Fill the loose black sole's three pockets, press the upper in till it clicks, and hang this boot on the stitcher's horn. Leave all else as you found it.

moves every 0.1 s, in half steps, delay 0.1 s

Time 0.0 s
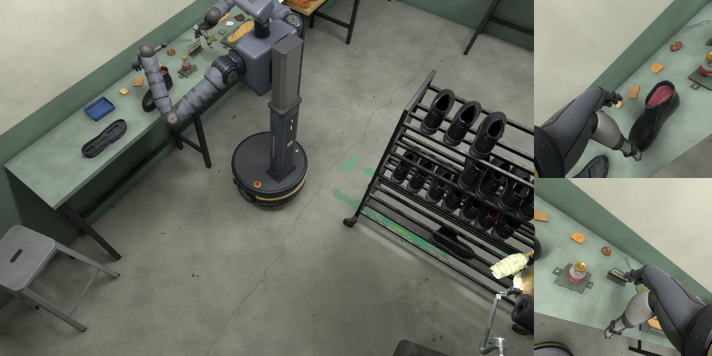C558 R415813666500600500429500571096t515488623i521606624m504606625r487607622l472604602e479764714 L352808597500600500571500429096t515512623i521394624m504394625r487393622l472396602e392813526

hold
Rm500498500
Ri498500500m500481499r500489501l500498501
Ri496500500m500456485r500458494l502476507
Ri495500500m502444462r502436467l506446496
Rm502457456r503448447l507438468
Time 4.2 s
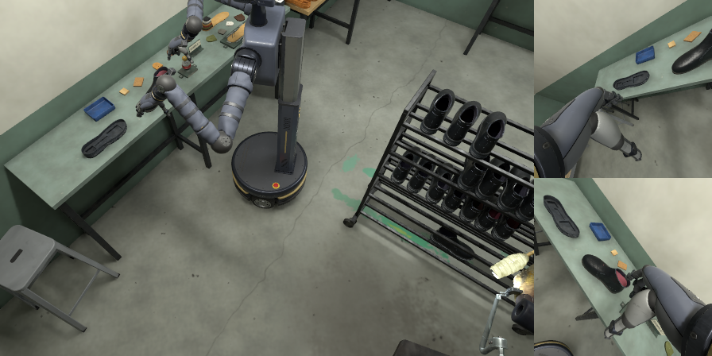C558 R394793602500600500402500517072t515488623i516605624m506544575r490540566l478539560e421744681 L383788510500600500599500483096t515512623i521394624m504394625r487393622l472396602e454794476

L499498504 B500500525
R499500504 B500500512
R499500506 L497498506 B499500506
L497500504 B496500510
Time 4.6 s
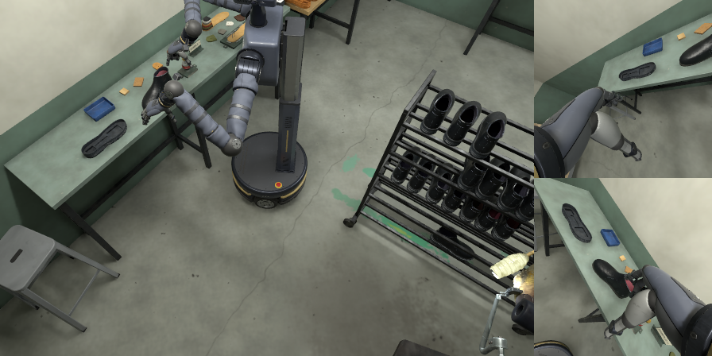C558 R395793595500600500401500511072t515488623i516605624m506544575r490540566l478539560e414744673 L389788502500600500599500489096t515512623i521394624m504394625r487393622l472396602e465793472

B491500521
R505498497 L505500497 B487500533
R507498493 L509498493 B484499544
B481499553
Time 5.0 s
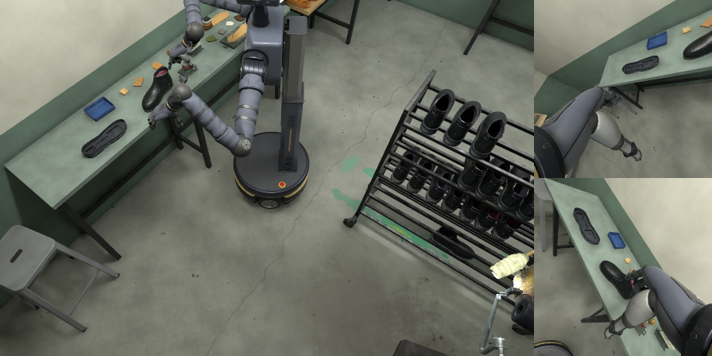C558 R399793587500600500400500504072t515488623i516605624m506544575r490540566l478539560e414744668 L400788494500600500600500496096t515512623i521394624m504394625r487393622l472396602e475793470

B477499559
B474499565
B473498572
R504498499 B471498577
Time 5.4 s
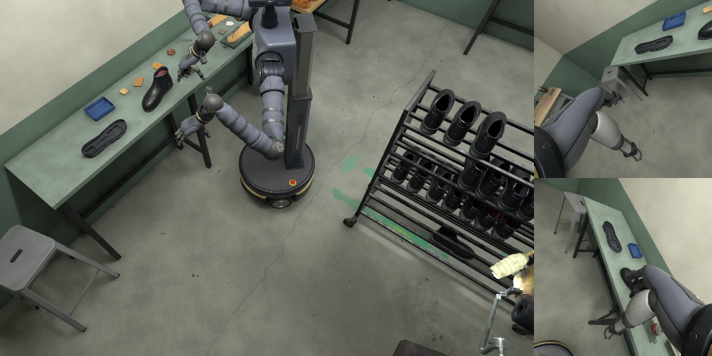C558 R414793568500600500401500485072t515488623i516605624m506544575r490540566l478539560e413744651 L432788477500600500599500515096t515512623i521394624m504394625r487393622l472396602e508793467

B470498578
L502500500 B469498579
L502498502 B469498581
B470498580
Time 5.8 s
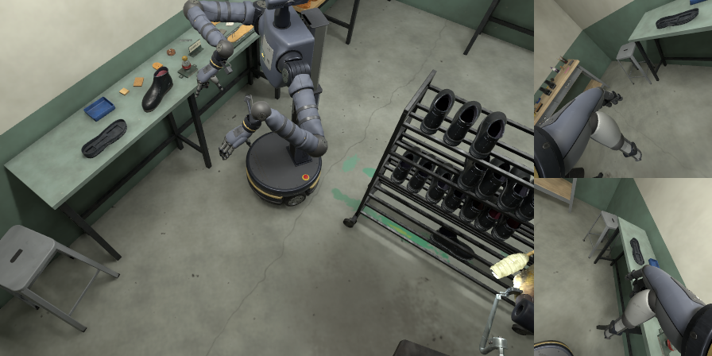C558 R438793547500600500407500462072t515488623i516605624m506544575r490540566l478539560e417744628 L477788463500600500593500538096t515512623i521394624m504394625r487393622l472396602e552793471

B471498577
B472498572
R498500502 B474498566
B477498560
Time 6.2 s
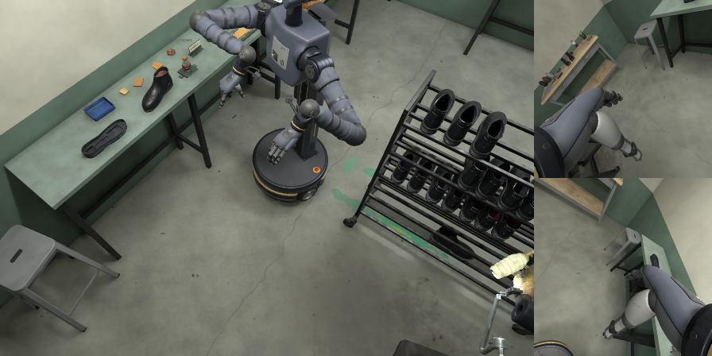C558 R465793533500600500418500442072t515488623i516605624m506544575r490540566l478539560e426744607 L522788460500600500582500558096t515512623i521394624m504394625r487393622l472396602e594793486

B480498551
R496500501 L496500501 B484499542
R496500501 L494500499 B487499532
B491499523
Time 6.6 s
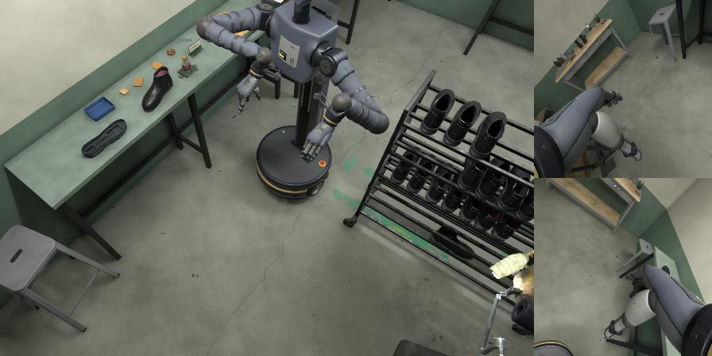C558 R484793528500600500428500431072t515488623i516605624m506544575r490540566l478539560e435744594 L551788464500600500572500569096t515512623i521394624m504394625r487393622l472396602e620794501

B495499513
R496500501 L496500501
hold
hold
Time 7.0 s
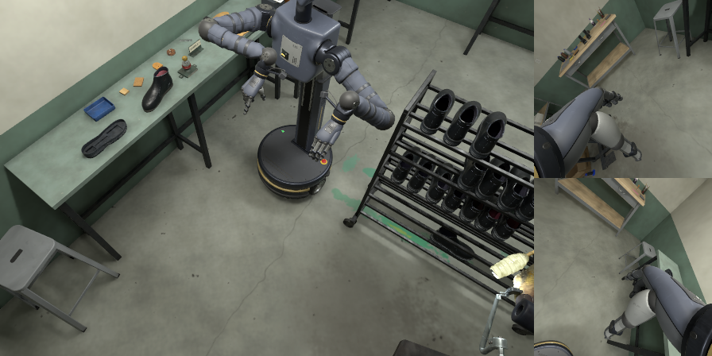C558 R487793528500600500430500429072t515488623i516605624m506544575r490540566l478539560e438744591 L556788465500600500570500571096t515512623i521394624m504394625r487393622l472396602e627793507

hold
hold
R493500507500504500500t500503501i500497501 L493504503498500502500 B500500500
R481504515500508500500t500511501i499489501 L483512505497500506500
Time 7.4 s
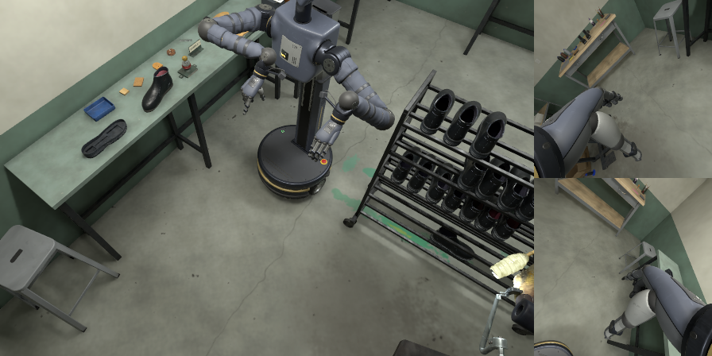C558 R487793528500600500430500429072t515488623i516605624m506544575r490540566l478539560e438744592 L556788465500600500570500572096t515512623i521394624m504394625r487393622l472396602e627793506

R462508530500514500500t500511501i499489501 L466522509494502509500
R444510543500520500500t500512500i500487498e469498541 L454532510492502513500
R427514559500528500500t500509497i500488490e463478561 L440546518491502519500
R415516573500534500500t500511491i501486483e459480574 L431558525494500525500
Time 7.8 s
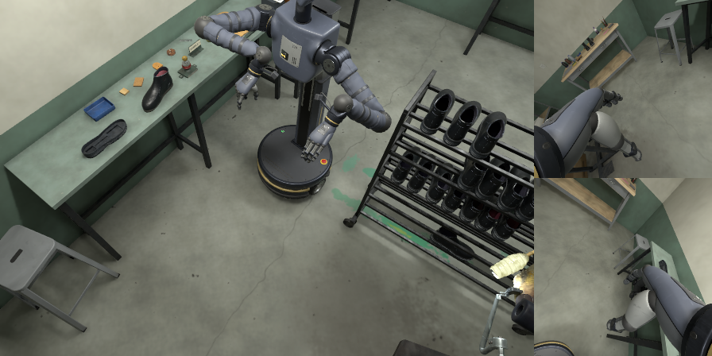C558 R478795535500600500422500438051t515501624i515590624m506544575r490540566l478539560e433744597 L548794467492600495570509571096t515512623i521394624m504394625r487393622l472396602e626799508

R409518582500538500500t501513483i501489485e462476583 L430568529501498531500
R408518588502540500500i501490491e463482589 L436576534511496532500
R410518590502540500500t500511490i501490498e464496591 L448584542518494536500
R412518591502540500500t501510497i501495500e464518593 L461588548524492538500
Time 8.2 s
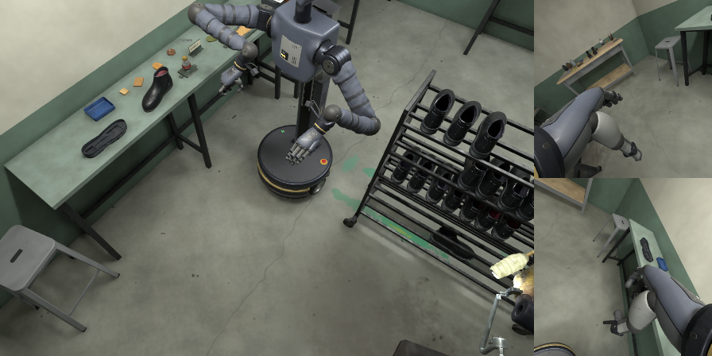C558 R458799553500600500407500463029t517515608i516575608m506544575r490540566l478539560e425740615 L532809474470595498565522572096t515512623i521394624m504394625r487393622l472396602e620816517

R415518593500540500500t501510499i501495500e467530598 L477588555528490537500
R419520598500538500500t500502499i501496499m500500499 L489588563529490535500
R422520602502538502500t500510496i502486494m500500497r500501498l501500498 L501586569523490530500
R426518603502538502500t500499500i500499500m500499500r500501500l501500500 L510584573518490525500
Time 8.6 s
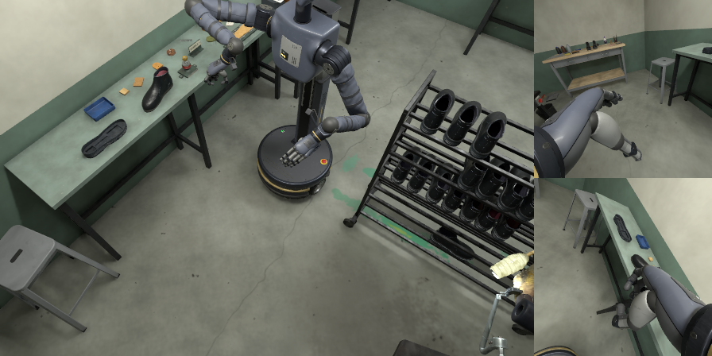C558 R440803573501600499400501491016t517524606i518568607m506544574r490540566l478539560e418745637 L527828487445583513554523581096t515512623i521394624m504394625r487393622l472396602e617834543

R426518603502538500500t501501500i500500501m500500501 L516580576511492520500
R426518603502538500500i499506503r500500501l500500501e512526611 L519576580502492514500
R428518603502538500500t500500501e520526611 L520568585487492508500e543454629
R430518604500538500500e528530608 L518560584477492502500e566430600
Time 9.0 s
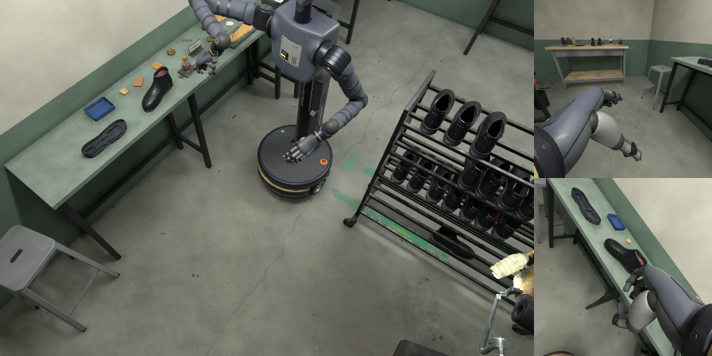C558 R424807595500600500402500519013t518526606i518566607m506544574r490540566l479539560e418751662 L530845503434574512545526586096t515512623i521394624m504394625r487393622l472396602e619835576

R433518606500538502500 L516550572472494497500e558432575
R439518609502538502500 L513538557472494495500e540444551
R443518612502538500500 L508524538481496495500
R444518614502536500500 L504514523488498498500
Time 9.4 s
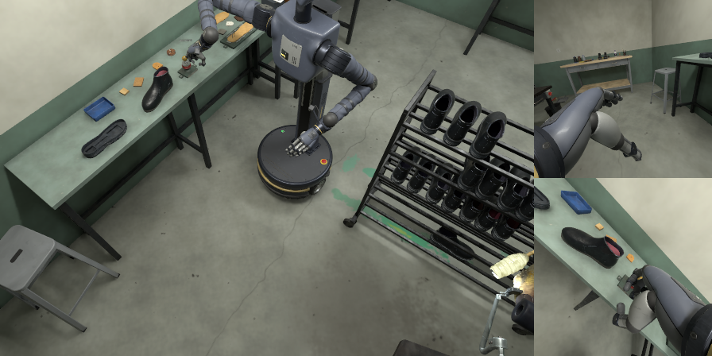C558 R410811619500600500411500546014t517527607i517567608m506544575r490540566l479539560e425758685 L533854517435576495542541581096t515512623i521394624m504394625r487393622l472396602e631822594

R446516615500536500500 L502506511494500499500
R448516615500536502500
R448516615502536502500
R448518615502536500500
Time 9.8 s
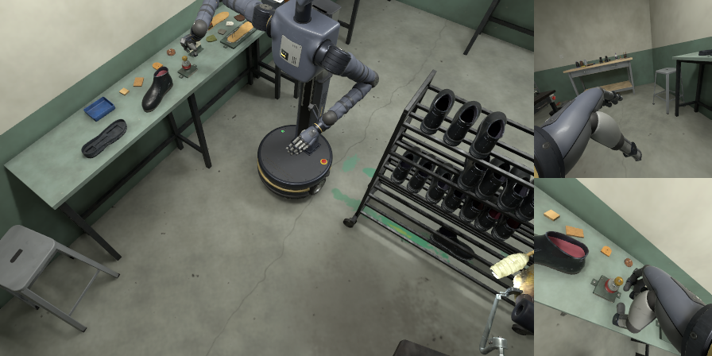C558 R398815644500600499427501568014t517527607i517567608m506544575r490540566l479539560e438766702 L534856520436576492542544579096t515512623i521394624m504394625r487393622l472396602e632819596

R450522615502534500500e548524539
R454526616502534502500
R460530615500534502500
R464534618500532500500
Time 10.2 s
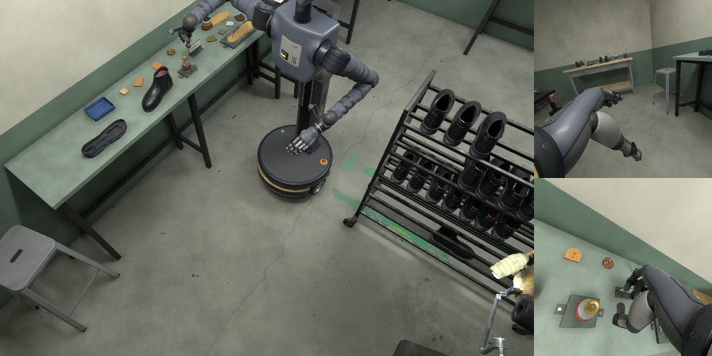C558 R388820669500600500447500585014t517527607i517567608m506544575r490540566l479539560e449770711 L534855519436576492542544580096t515512623i521394624m504394625r487393622l472396602e632819596

R464534616502532500500
R464536616502532502500e520512512
R466538616500532502500
R469542614500532500500
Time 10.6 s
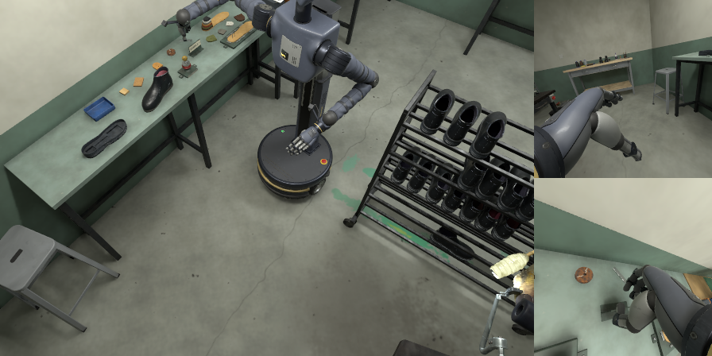C558 R380828695500600500469500595014t517527607i517567608m506544575r490540566l479539560e455772715 L534855519436576492542544580096t515512623i521394624m504394625r487393622l472396602e632819596

R471546611502530500500
R475546603502526502500
R480544586502522502500
R483540564502516502500
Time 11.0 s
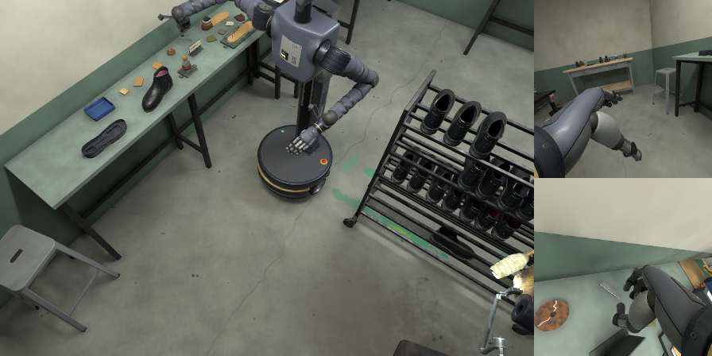C558 R375838718500600500490500599014t517527607i517567608m506544575r490540566l479539560e454772715 L534855519436576492542544580096t515512623i521394624m504394625r487393622l472396602e632819596

R490532537500510500500
R495522515500504500500
R497510504
R498504500
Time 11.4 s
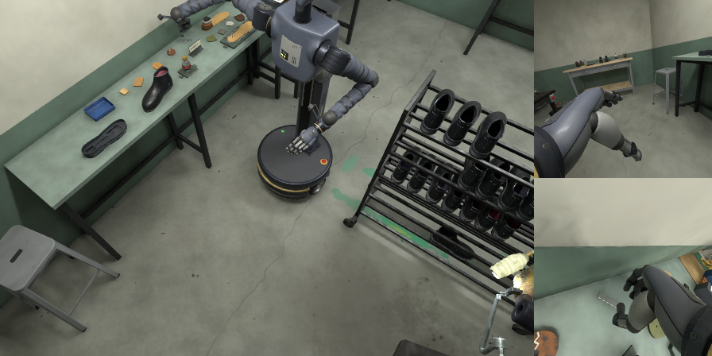C558 R373844726500600500496500600014t517527607i517567608m506544575r490540566l479539560e450771712 L534855519436576492542544580096t515512623i521394624m504394625r487393622l472396602e632819596

hold
hold
hold
R502506500500502500500
R504516501e496506497
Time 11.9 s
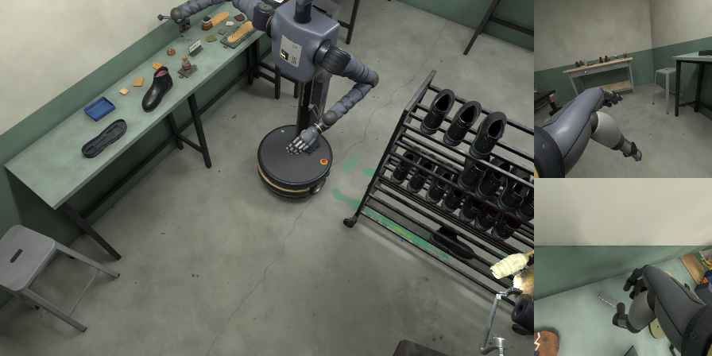C558 R373845726500600500497500600014t517527607i517567608m506544575r490540566l479539560e450771712 L534855519436576492542544580096t515512623i521394624m504394625r487393622l472396602e632819596

R504530503
R502542502
R502546502e476488484
R502542500e478484484
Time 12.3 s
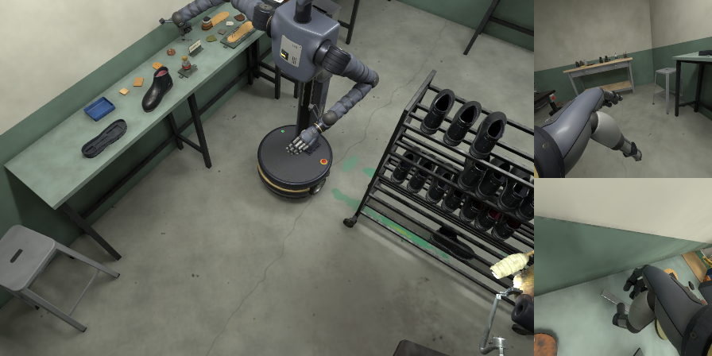C558 R373852726500600500497500600014t517527607i517567608m506544575r490540566l479539560e448771711 L534855519436576492542544580096t515512623i521394624m504394625r487393622l472396602e632819596

R502532500e478486484
R500520500
R500508500
hold
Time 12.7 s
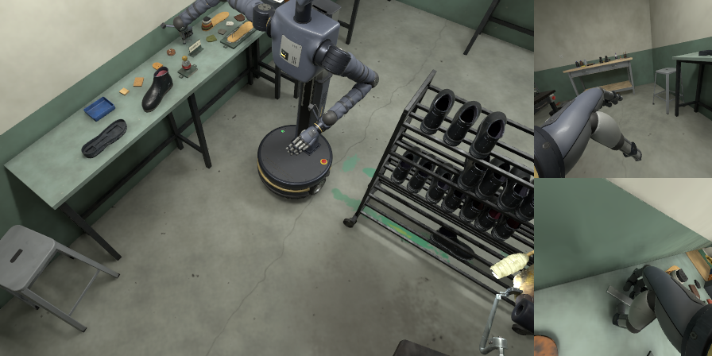C558 R373858726500600500497500600014t517527607i517567608m506544575r490540566l479539560e444768707 L534855519436576492542544580096t515512623i521394624m504394625r487393622l472396602e632819596

R500500500
Rt500505499i500496500
Ri500495500
Rt500505500
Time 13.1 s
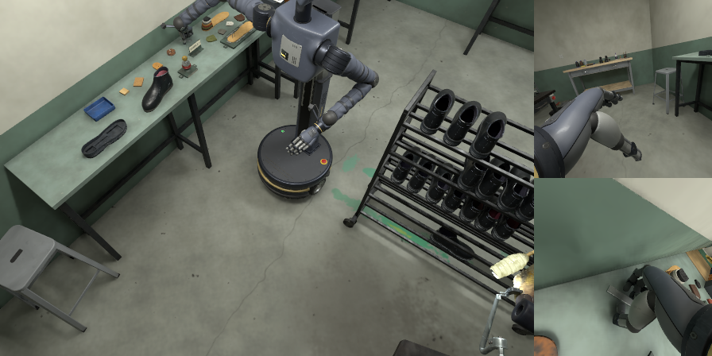C558 R373858726500600500497500600011t517529606i517566608m506544574r490540566l479539560e443768707 L534855519436576492542544580096t515512623i521394624m504394625r487393622l472396602e632819596

Ri500495500
Ri500495500
Rt500501500i500495500
Rt500502500i500495500
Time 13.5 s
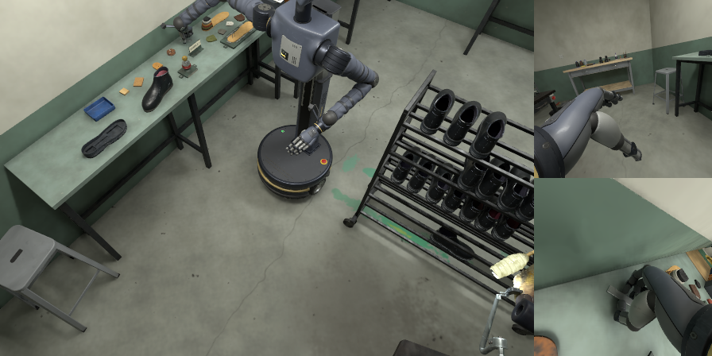C558 R373858726500600500497500600005t517532607i518560608m506544574r490540566l479539560e443768707 L534855519436576492542544580096t515512623i521394624m504394625r487393622l472396602e632819596

Rt500503500i500495500
Rt500500499i500499499
Rt501502497i501496497m500500498r500500499l500500499
Rt501505497i501494496m500500497r500500497l501500497
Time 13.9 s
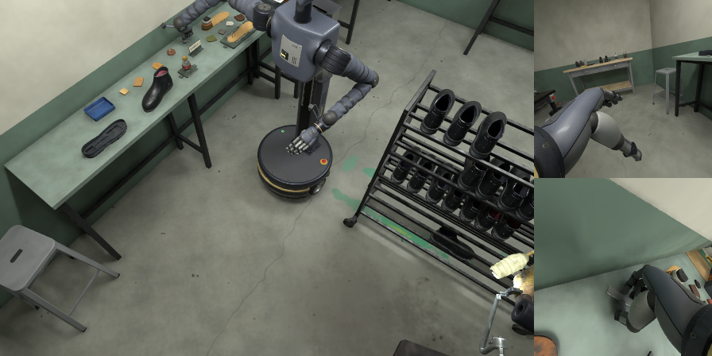C558 R373858726500600500497500600004t517532607i518558609m506544574r490540566l479539560e443768707 L534855519436576492542544580096t515512623i521394624m504394625r487393622l472396602e632819596

Ri501495497m500500497
Rm500500497r500500497
Rm500500497r500500497l501500497
Rm500500497
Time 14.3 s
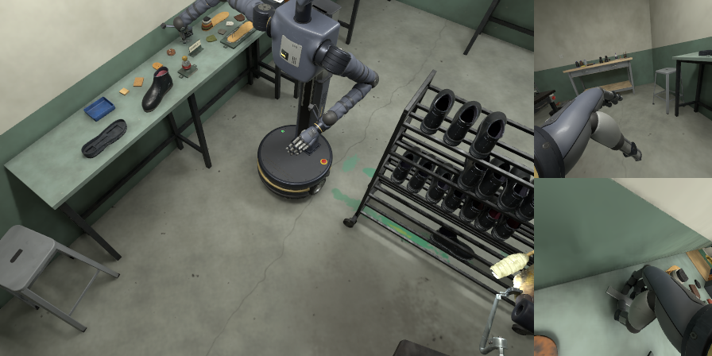C558 R373858726500600500497500600003t518533607i518558608m506544571r490540563l479539557e443768707 L534855519436576492542544580096t515512623i521394624m504394625r487393622l472396602e632819596

hold
Rm500500497r500500497l500500498
R500498500
R500490500
R500478500m500500497r500501498l500501498
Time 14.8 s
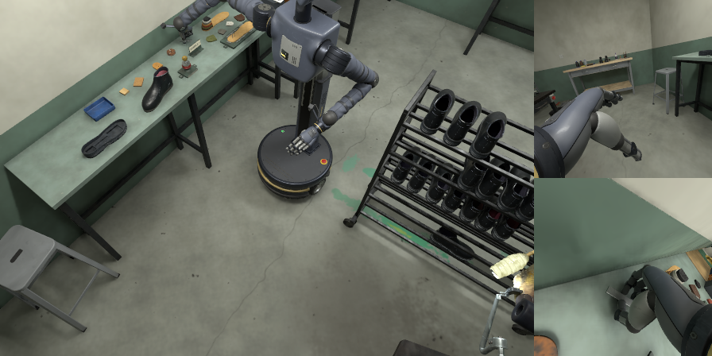C558 R373858726500600500497500600003t518533607i518558608m506544567r490540559l479539553e443768707 L534855519436576492542544580096t515512623i521394624m504394625r487393622l472396602e632819596

R502456498e517494517
R503434496
R506412491500496498500t500505497m500501498r499501499l500501499
R510398477501488494500
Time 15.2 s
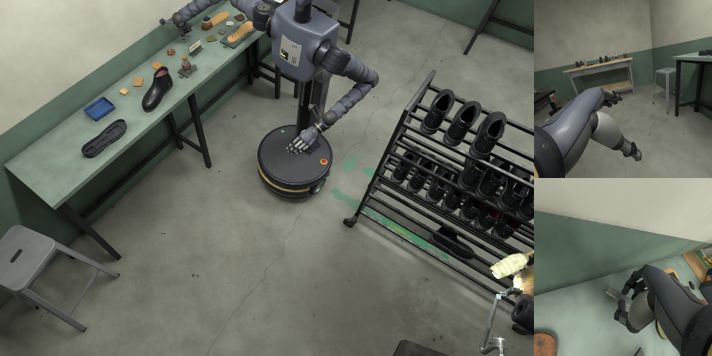C558 R373849726500600500497500600003t518533607i518558608m506544564r491541557l479540552e448768711 L534855519436576492542544580096t515512623i521394624m504394625r487393622l472396602e632819596

R522406453502476488500
R530424428503464480500r500501499l500501500
R531446414506454477500
R529462410510450475500e500498500
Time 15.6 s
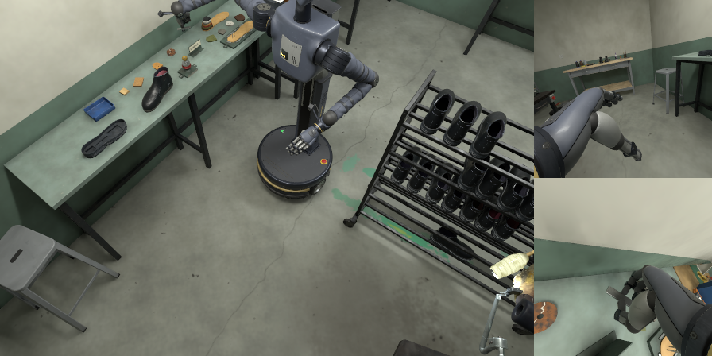C558 R378830717508600502480500598004t518533607i518558608m506545562r490542557l478541551e455767716 L534855519436576492542544580096t515512623i521394624m504394625r487393622l472396602e632819596

R527470409513448474500e494500497
R527470411512450476500
R524470415514452478500
R521472422515454480500
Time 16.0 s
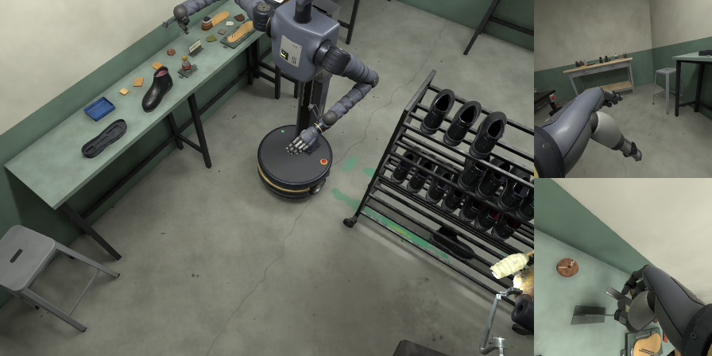C558 R384822698522596517445498584004t518533607i518558608m506545562r490542556l478542551e454766715 L534855519436576492542544580096t515512623i521394624m504394625r487393622l472396602e632819596

R515476436513460482500
R510482451510470488500
R505488468507480493500
R501492484505488495500 L500500500
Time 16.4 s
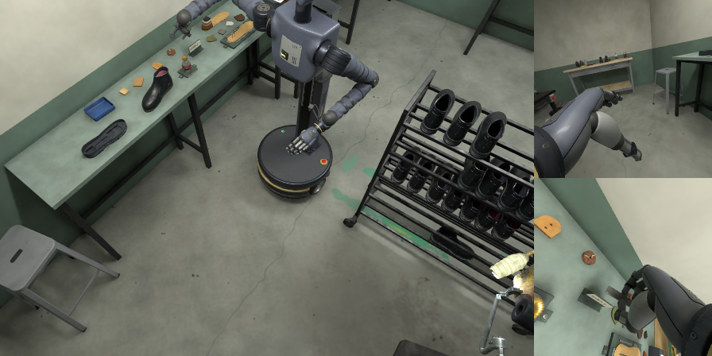C558 R388816685526590534423498564004t518533607i518558608m506545562r490542556l478542551e449765712 L534855519436576492542544580096t515512623i521394624m504394625r487393622l472396602e632819596

R499496492503494496500
hold
hold
hold
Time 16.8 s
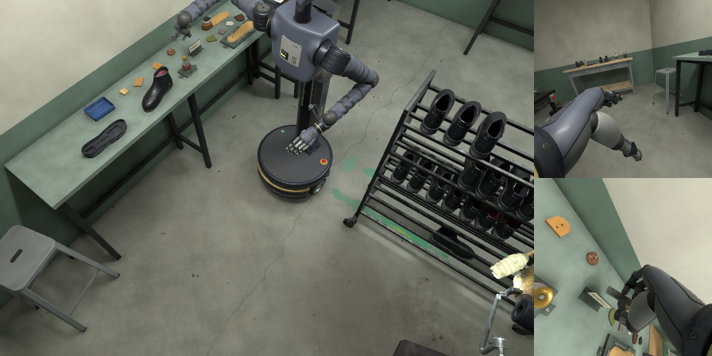C558 R388815683526589538420499559004t518533607i518558608m506545562r490542556l478542551e448764711 L534856519436576492542544580096t515512623i521394624m504394625r487393622l472396602e632819596

B502500500
B508500500
B517500500
B527500500
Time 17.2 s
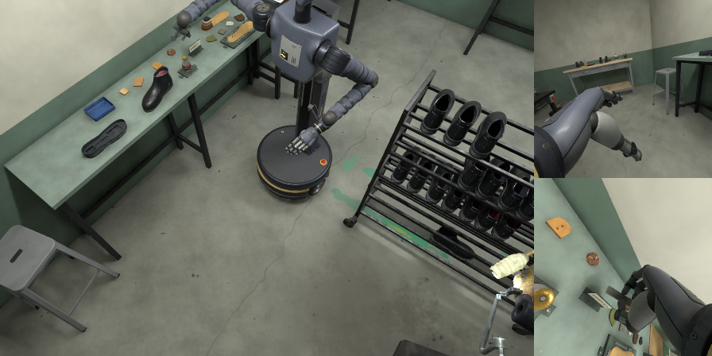C558 R387815682526589537420499560004t518533607i518558608m506545562r490542556l478542551e447764710 L532855518436576492542544579096t515512623i521394624m504394625r487393622l472396602e631819595

B536500500
B544500500
B551500500
B556500500
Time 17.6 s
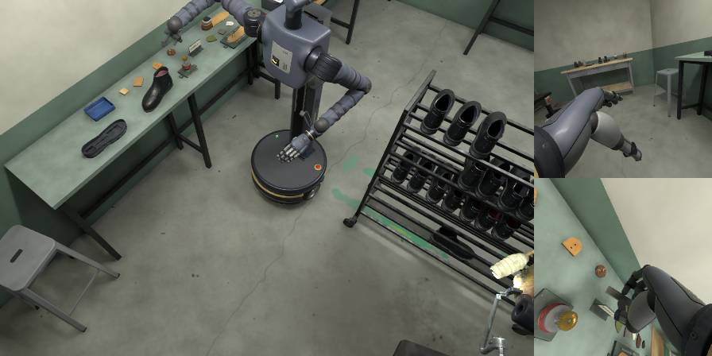C558 R375815670526589537420499560004t518533607i518558608m506545562r490542556l478542551e437764700 L520855506436576492542544579096t515512623i521394624m504394625r487393622l472396602e621819585

B561500500
B566500500
B569500500
B570500499
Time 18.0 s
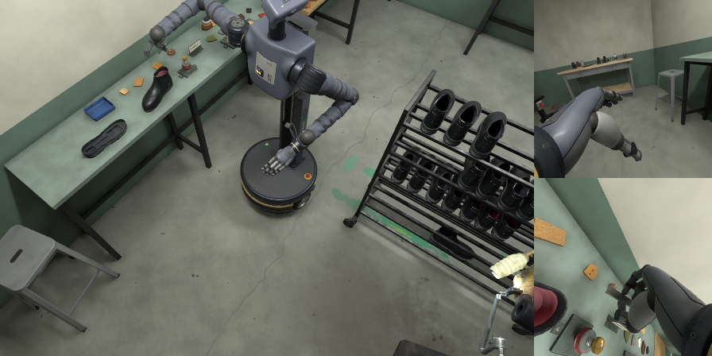C558 R357815651526589537420499560004t518533607i518558608m506545562r490542556l478542551e419764681 L501855487436576492542544579096t515512623i521394624m504394625r487393622l472396602e603819566

R500500500 B570500499
B569500499
B567500500
B564500500
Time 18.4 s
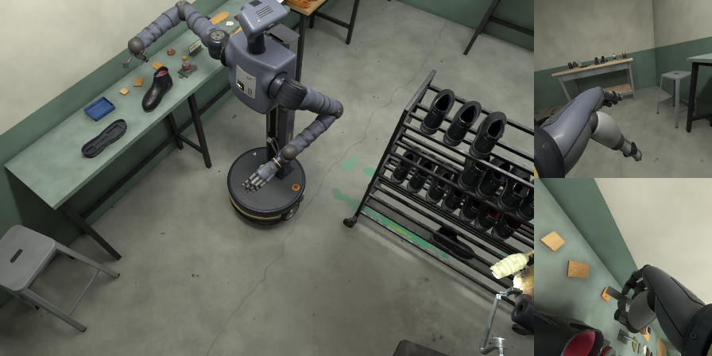C558 R335815629527589537420499560004t518533607i518558608m506545562r490542556l478542551e398764660 L480856465436576492542544579096t515512623i521394624m504394625r487393622l472396602e581819544

B559500500
B553500500
B546500499
B539500499
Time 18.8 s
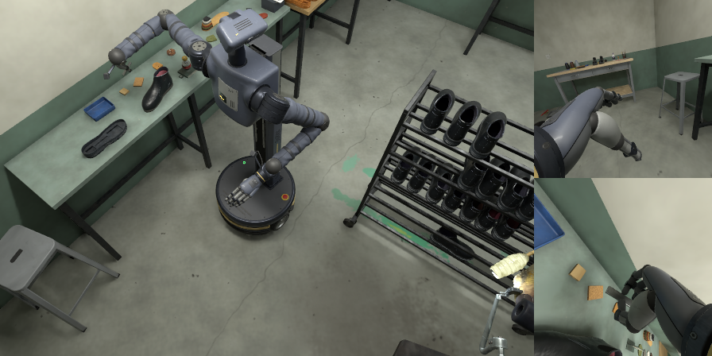C558 R316816610527589538420499560004t518533607i518558608m506545562r490542556l478542551e376764638 L461856446436576492542544579096t515512623i521394624m504394625r487393622l472396602e560819523

B530500500
B521500500
B512500500
hold
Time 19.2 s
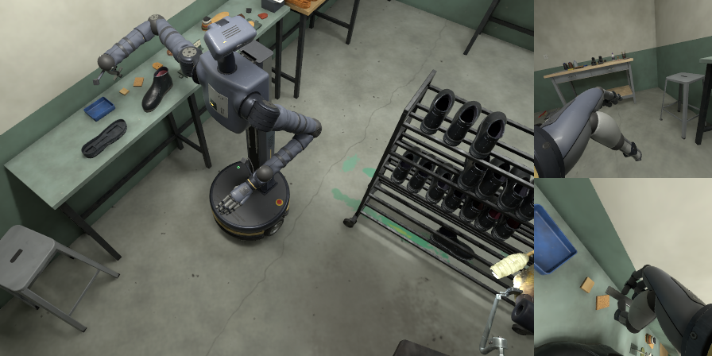C558 R309816603527589538420499560004t518533607i518558608m506545562r490542556l478542551e370764632 L454856439436576492542544579096t515512623i521394624m504394625r487393622l472396602e554819516

hold
hold
hold
hold
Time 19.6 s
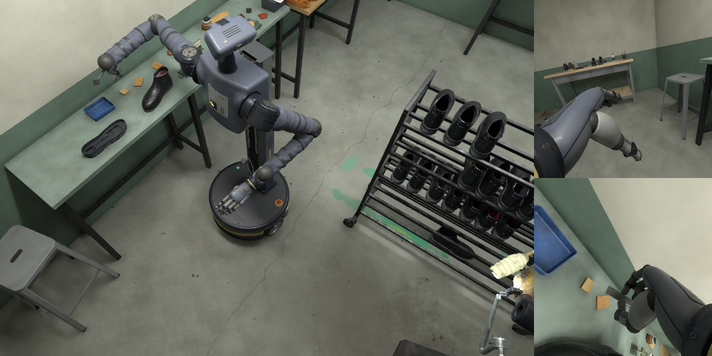C558 R310815604527589537420499560004t518533607i518558608m506545562r490542556l478542551e369764631 L454855439436576492542544579096t515512623i521394624m504394625r487393622l472396602e553819515

hold
hold
hold
R499502492
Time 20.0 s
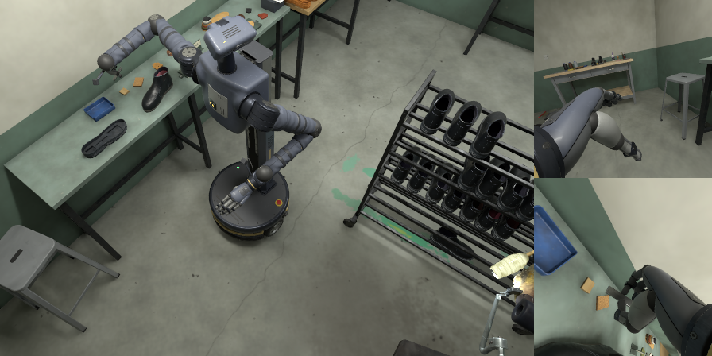C558 R310815603527589537420499560004t518533607i518558608m506545562r490542556l478542551e370764631 L454855439436576492542544579096t515512623i521394624m504394625r487393622l472396602e553819515

R496506477
R491512458
R488518439
R485524418
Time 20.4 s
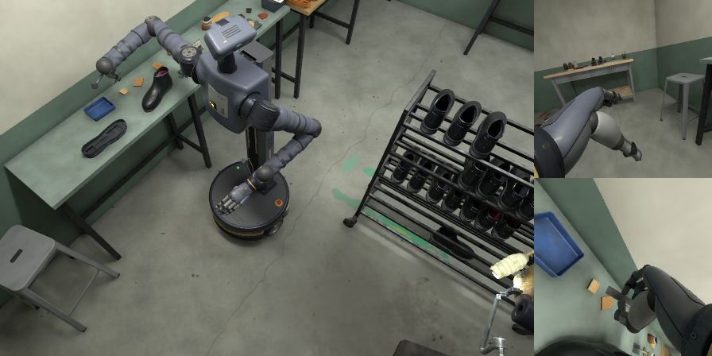C558 R308817597527589537420499560004t518533607i518558608m506545562r490542556l478542551e366764629 L454855439436576492542544579096t515512623i521394624m504394625r487393622l472396602e553819515

R482530402
R478532389
R477534385
R477534383
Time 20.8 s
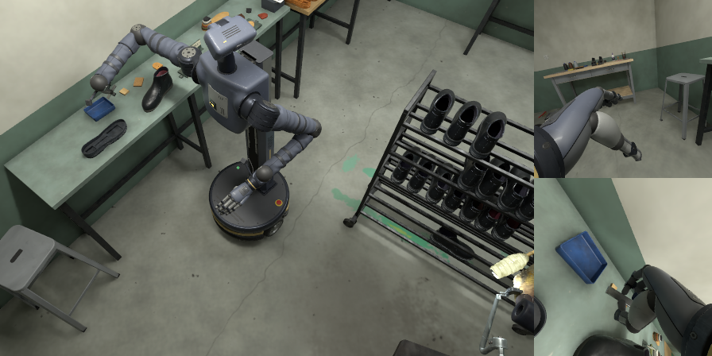C558 R304824575527589537420499560004t518533607i518558608m506545562r490542556l478542551e352766614 L454855439436576492542544579096t515512623i521394624m504394625r487393622l472396602e553819516

R479534383e447510396
R479534383
R477532385
R478534389
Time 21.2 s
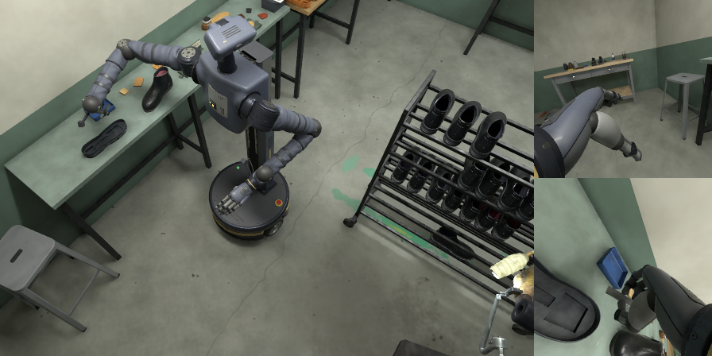C558 R299832550527589538420499560004t518533607i518558608m506545562r490542556l478542551e340768591 L454855439436576492542544579096t515512623i521394624m504394625r487393622l472396602e553819516

R481532395
R484532412498498502500
R487528433
R492524462
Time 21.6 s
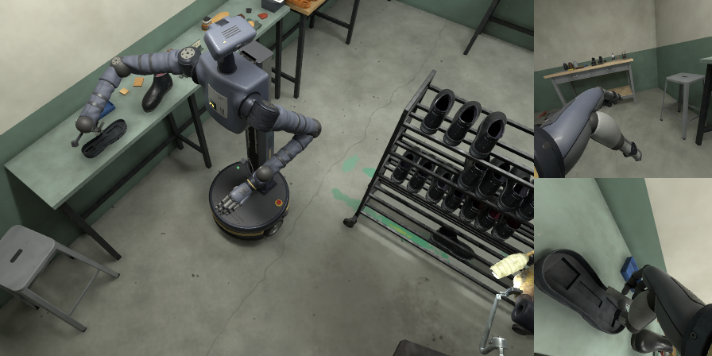C558 R295839529527589537420499560004t518533607i518558608m506545562r490542556l478542551e337774569 L454856439436576492542544579096t515512623i521394624m504394625r487393622l472396602e553819516

R497518483e500502476
R499510496
R500502498
hold
